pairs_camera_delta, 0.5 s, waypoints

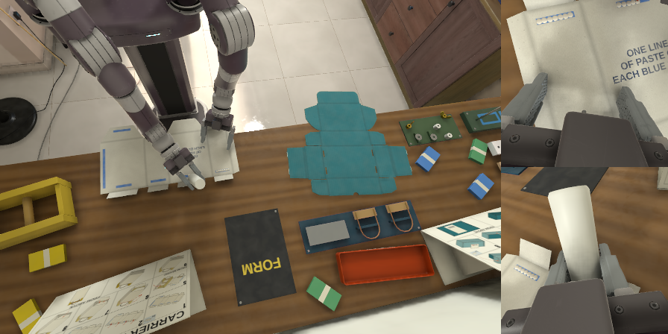R -194 54 876, 56 77 31, -73 63 -27, 39. L -135 -97 962, -21 79 58, -97 -26 1, 94. Base. Camera 907, 8 -32 -94

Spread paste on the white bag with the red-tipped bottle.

R: position x=-19 y=+4 z=-3 rotation rx=+0.0 ry=-0.1 rz=-0.4 grip=-7 | L: position x=-1 y=+0 z=+2 rotation rx=+0.3 ry=-0.6 rz=-0.4 grip=+1 | base forward=+1 left=+0 turn_left=+0.0
